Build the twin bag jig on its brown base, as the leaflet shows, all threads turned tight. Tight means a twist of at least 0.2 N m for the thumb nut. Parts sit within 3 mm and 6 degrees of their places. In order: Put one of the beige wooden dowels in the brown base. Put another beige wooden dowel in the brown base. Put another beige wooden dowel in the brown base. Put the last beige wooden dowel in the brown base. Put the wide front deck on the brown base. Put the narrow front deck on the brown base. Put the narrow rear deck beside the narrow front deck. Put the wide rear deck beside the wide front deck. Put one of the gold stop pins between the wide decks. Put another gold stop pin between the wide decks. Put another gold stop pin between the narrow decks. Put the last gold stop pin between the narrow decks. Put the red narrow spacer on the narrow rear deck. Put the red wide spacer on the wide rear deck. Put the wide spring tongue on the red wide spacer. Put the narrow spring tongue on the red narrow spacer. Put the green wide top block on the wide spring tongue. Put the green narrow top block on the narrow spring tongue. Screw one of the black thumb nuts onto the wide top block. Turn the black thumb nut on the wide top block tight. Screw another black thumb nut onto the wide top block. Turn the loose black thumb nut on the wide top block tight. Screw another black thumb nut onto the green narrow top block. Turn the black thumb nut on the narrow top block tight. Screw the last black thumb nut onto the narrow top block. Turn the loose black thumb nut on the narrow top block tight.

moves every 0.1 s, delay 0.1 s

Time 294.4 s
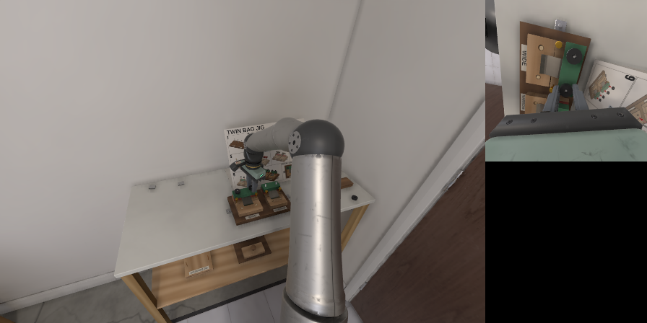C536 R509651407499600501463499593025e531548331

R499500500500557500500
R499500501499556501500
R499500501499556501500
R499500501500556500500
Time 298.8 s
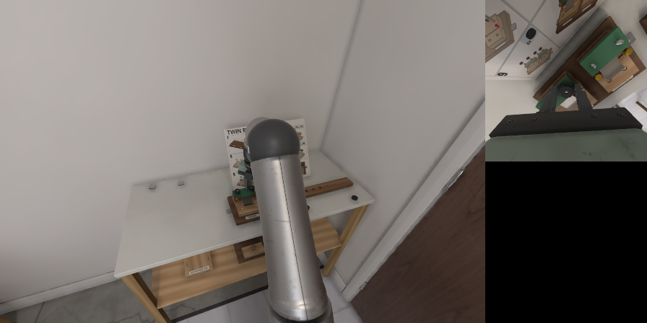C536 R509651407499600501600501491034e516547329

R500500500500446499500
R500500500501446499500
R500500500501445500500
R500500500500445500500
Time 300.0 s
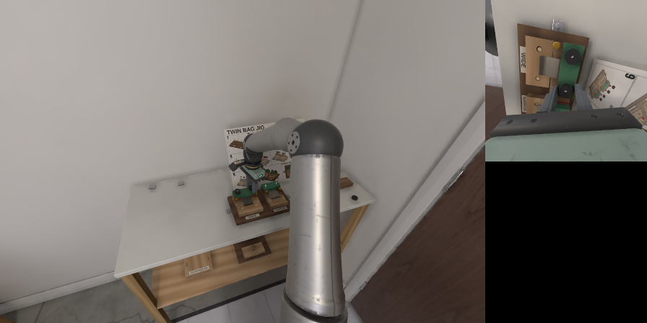C536 R509651407499600501423499563034e536549332

R500500500500447500500
R500500500501465500500
R500500500501487500478
hold
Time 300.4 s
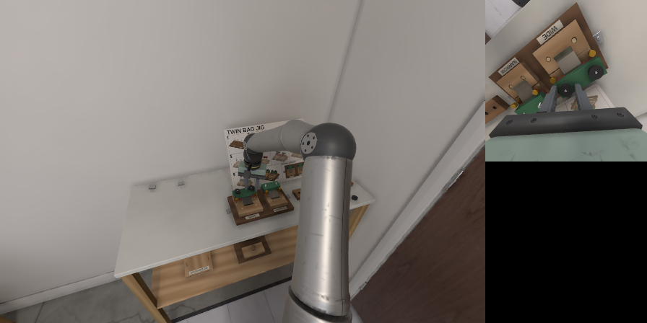C536 R509651407499600501401499515025e541551333

R500500500500500500500
hold
R500500500500502500500
R500500500499519500500
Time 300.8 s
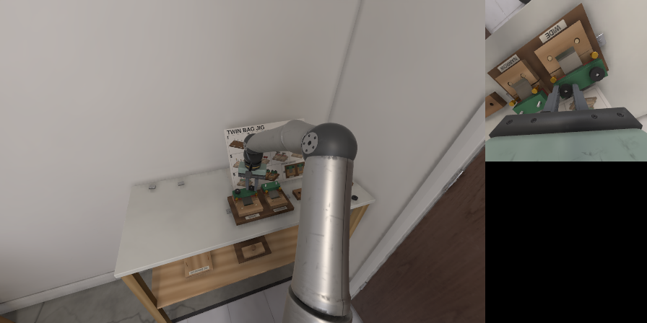C536 R509651407499600501402499520025e541551333

R500500500499542500500
R500500500500553500500
R499500500500555500500
R499500500499555501500
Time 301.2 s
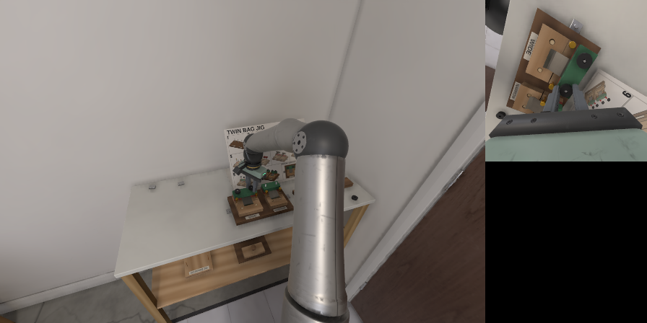C536 R509651407500600501438499578025e534548332

R499500501499555501500
R499500501500555500500
R499500501500555500500
R499500501500555501500
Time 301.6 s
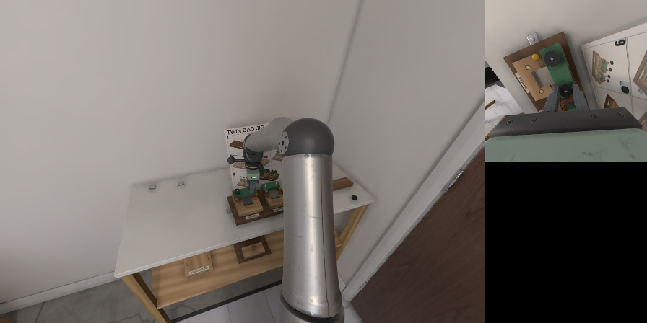C536 R509651407499600501529499596025e527547331

R499500501500555501500
R499500501499555500500
R499500501499555500500
R499500501500555501500
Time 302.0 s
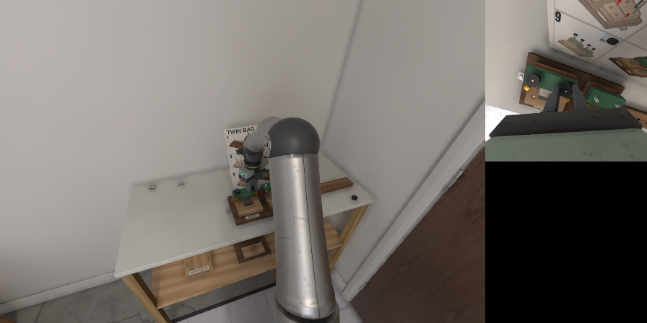C536 R509651407500600500586500551025e520547330

R500500501500555501500
R500500500499555501500
R500500500499555501500
R500500500499555501500
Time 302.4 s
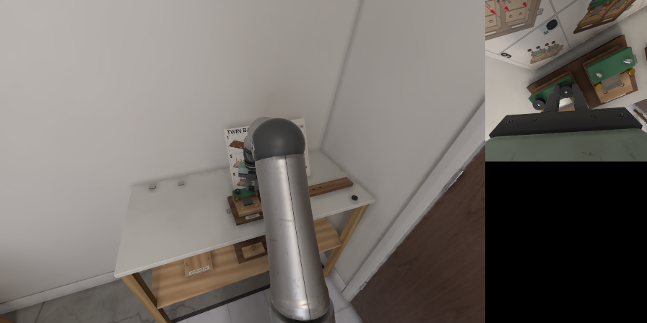C536 R509651407499600501595501468024e513547329

R499500500499554501500
R499500500500543500500
R499500500500529500500
R499500500500523501500
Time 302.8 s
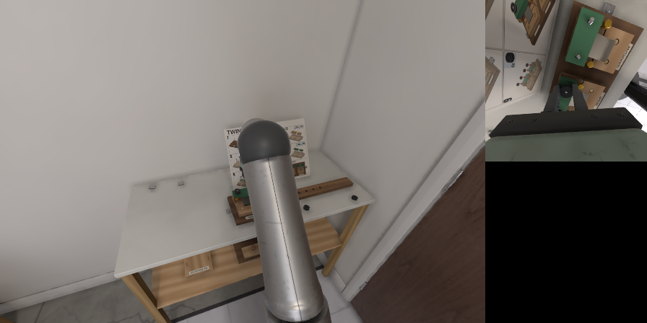C536 R509651407499600501553501415024e508548329

R499500500500521501500
R499500500500521500500
R499500500500522500500
R499500501500522501500
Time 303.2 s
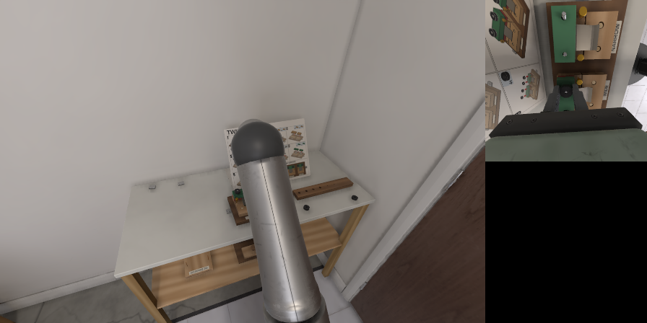C536 R509651407499600501524501403025e505548328

R499500501500521501500
R500500501500520500500
R500500501500520500500
R500500501500521500500
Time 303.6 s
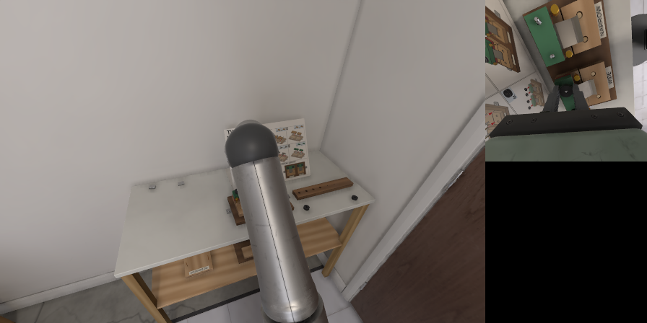C536 R509651407499600501492500400026e503549328

R500501501500521500500
R499501501500520500500
R500501501500520500500
R500501501501520500500
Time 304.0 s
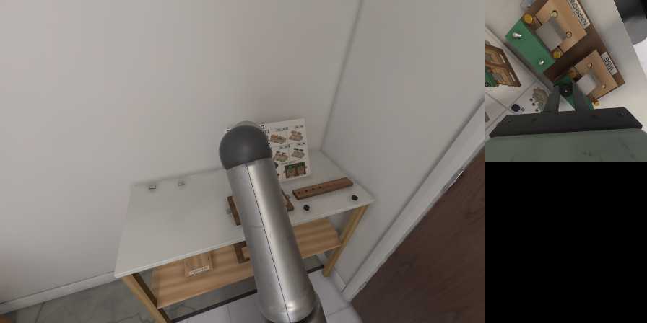C536 R509651407499600501465500406024e500550328

R501501501500520500500
R501500500500521500500
R501500500500521500500
R501500500500514500500
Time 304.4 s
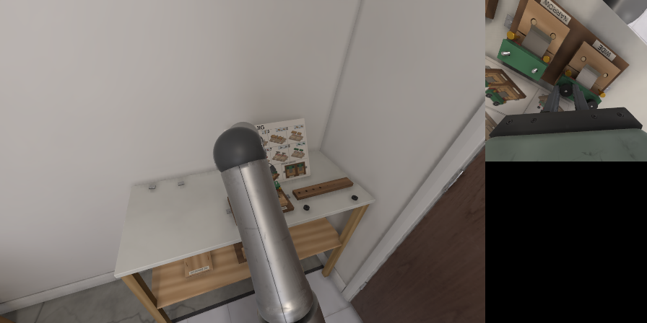C536 R509651407499600501437500423026e497550328

hold
hold
R500500501500506500500
R500500501500512500500
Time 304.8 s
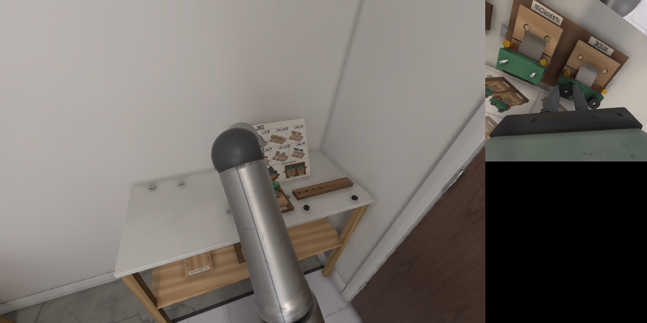C536 R509651407499600501431500428025e496551328

R500500501500514500500
R501500500500512500500
R501500500500507500500
hold
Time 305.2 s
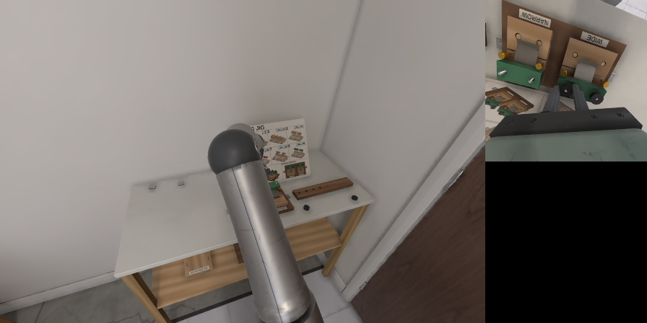C536 R509651407499600501421500438025e495551328

hold
R500500500500506500500
R500500500500512500500
R500500500500513500500
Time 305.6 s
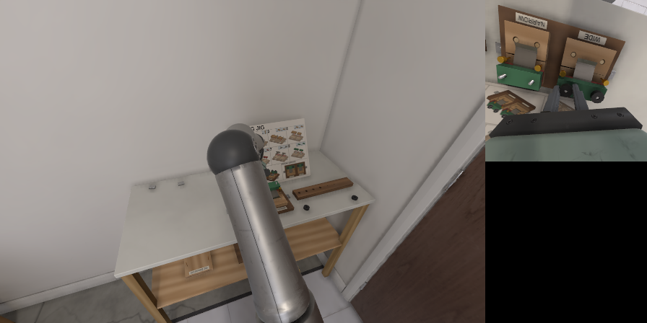C536 R509651407499600501415499448025e494552328

R500500500500511500500
R500500500500507500500
hold
hold
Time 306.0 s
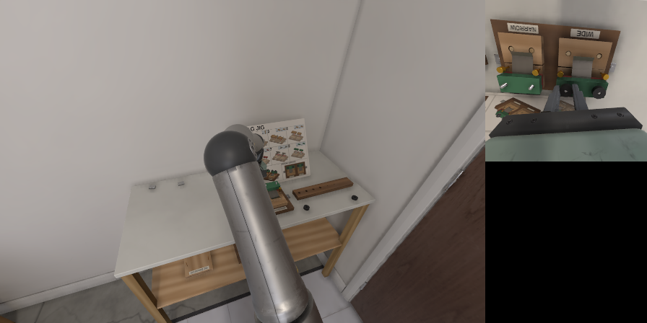C536 R509651407499600501411499455024e493552328

R500500500500506500500
R500500500500511500500
R500500500500514500500
R500500500499514500500
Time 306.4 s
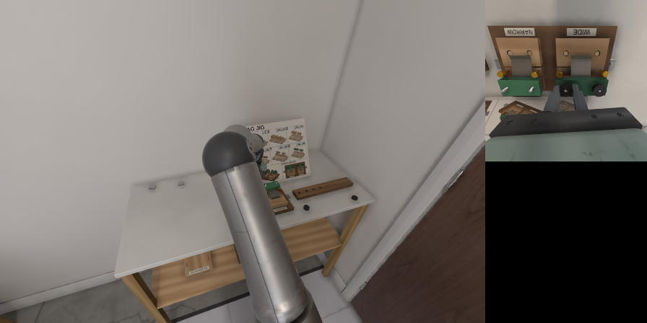C536 R509651407499600502406499467024e492553327

R500501500499509500500
R500501500500503500500
hold
hold
R500500500500501500512
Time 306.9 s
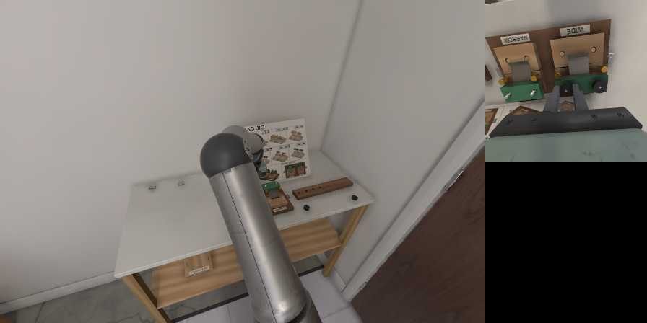C536 R509651407499600501403499474025e491553328

hold
hold
hold
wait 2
R500497500
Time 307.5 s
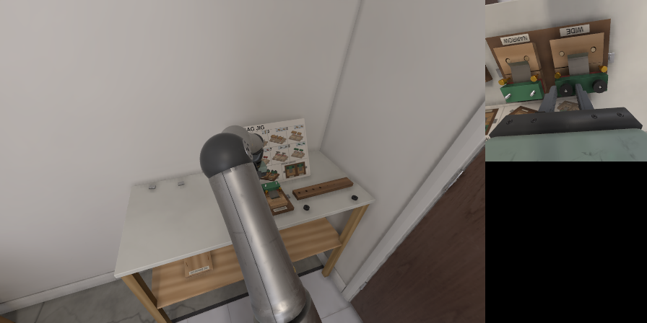C536 R509651407499600501403499475037e491553328

R500490500
R504485499500497500500
R512483497500491500500
R523486495500484499500
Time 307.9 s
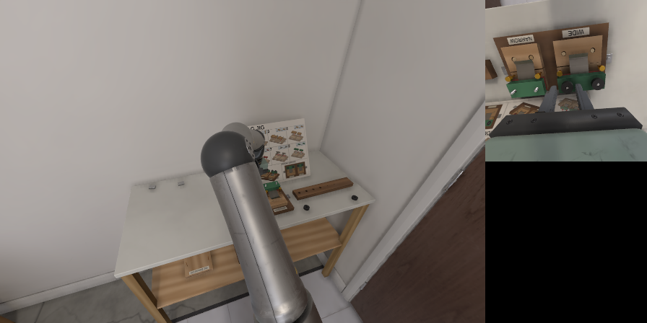C536 R512645407499600501405500468037e493550326

R533493492500476499500
R539499491500471500500
R542500491500470500500
R542500490500470500506
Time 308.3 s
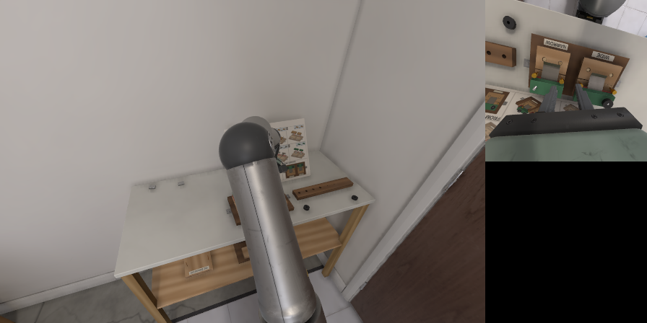C536 R528644403500600501426500433037e504545325

R541500490499470500500
R541500490499470500500
R541501490500470500500
R542503490500470500500
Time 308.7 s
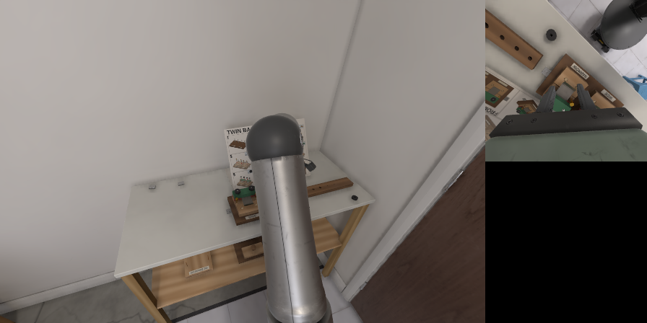C536 R547644398499600500464500407043e516543325

R542507491500470500500
R539515492500471499500
R536525492500474499500
R528530494500480500500
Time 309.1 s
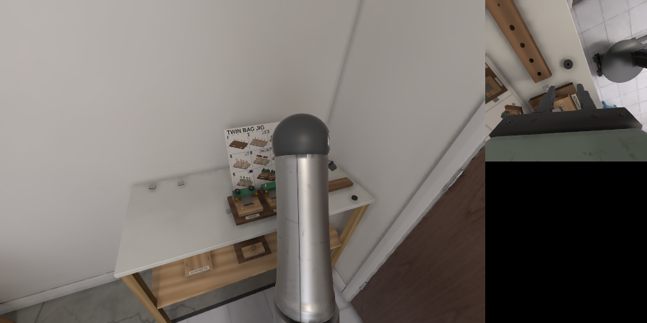C536 R564651394500600500508500400043e527544327

R517528496500488500500
R507519498500494500500
R502508500
R501501500
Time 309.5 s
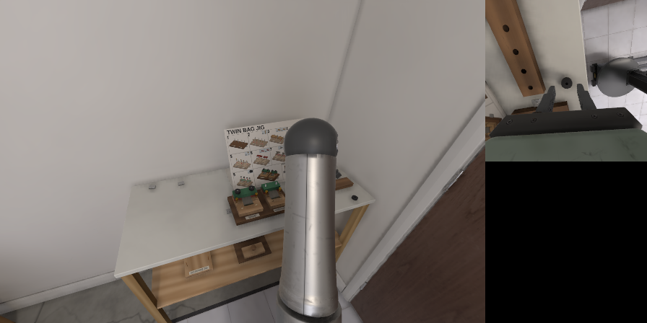C536 R569659393500600500520500402043e531548331

hold
hold
R500505499
R501510499500500499500
R501515499
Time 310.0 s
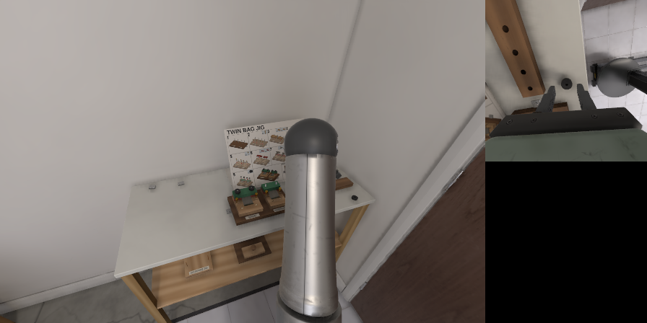C536 R569661393500600500519500402043e531548332

R500516500
R500513500
R500508500
hold
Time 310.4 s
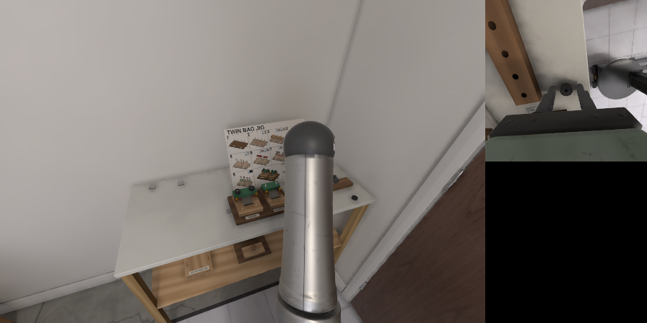C536 R569667393500600500519500402043e532551334

hold
R500500500500500500472
hold
hold
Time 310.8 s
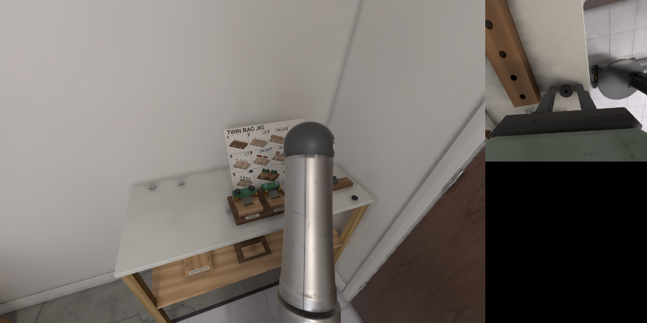C536 R569667393500600500519500402026e532551334

hold
hold
hold
R500491500500499500500
R498480501500498500500
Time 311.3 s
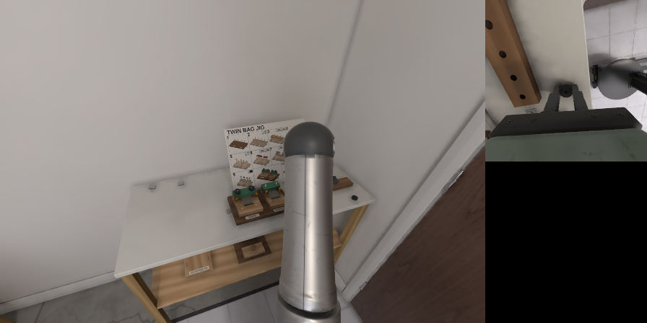C536 R569666393500600500520500402024e532550333

R493467503500493500500
R487459505500486500500
R480460508500478500500
R475468511500472500500
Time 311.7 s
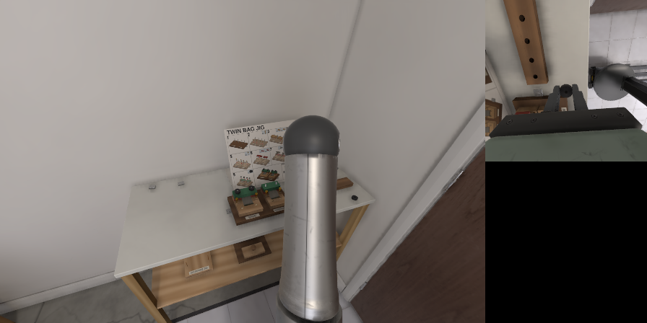C536 R562648396500600501545500411024e529543326

R472479513500469500500
R471488513500468500500
R471495513500469500500
R471498513500469500500
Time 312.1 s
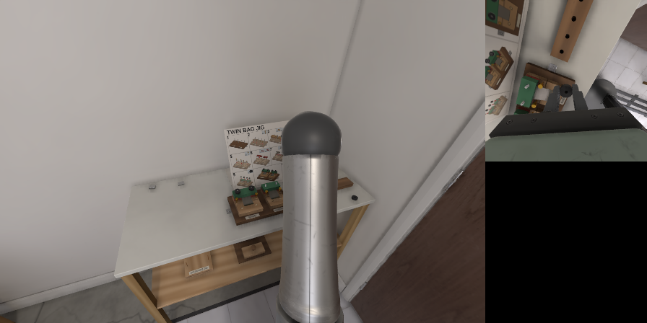C536 R551643401500600501578500438024e527542324

R472500512500469500500
R471500513500469500500
R471500513500469500500
R471500512500469500500
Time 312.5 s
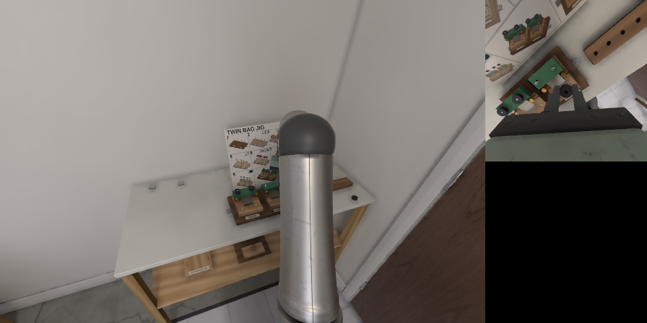C536 R538643407500600501598500482024e526544327

R472501512500469501500
R474501512500471501500
R481502508500479500500
R488504505501487500500
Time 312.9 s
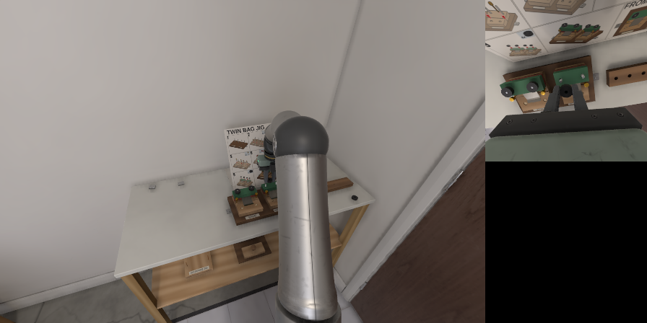C536 R527643411500600500597500524024e525546330

R494503503501494500500
hold
R500499500500500500500
hold
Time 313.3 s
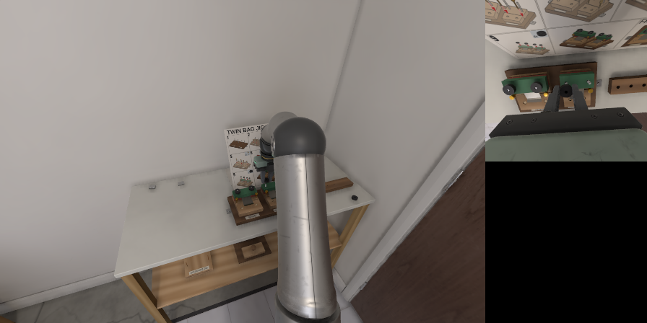C536 R525644412500600501596500530024e525547330

R500500500
R500501500
R500503500
R500504500
R500504500
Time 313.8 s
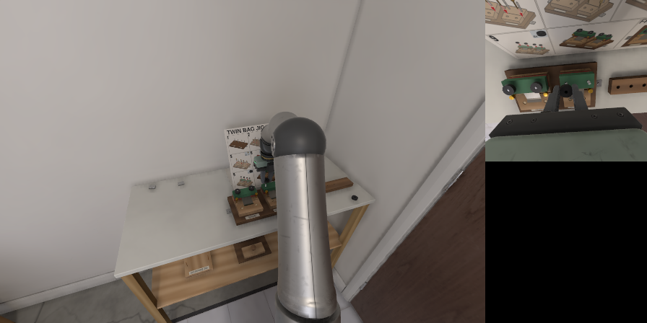C536 R525645412500600501596500529024e525547330

R500504500
R500505500
R500505500
R500505500
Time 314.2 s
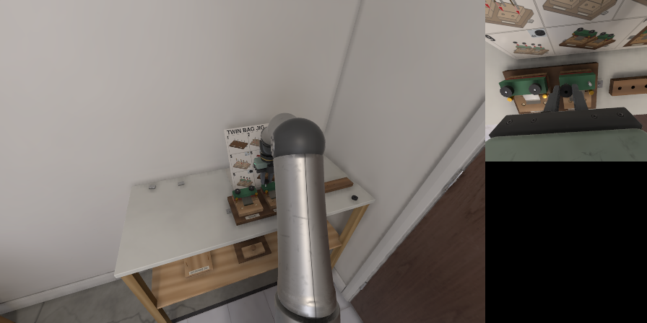C536 R525647412500600501596500529024e525548331

R500505500
R500505500
R500505500
R500504500
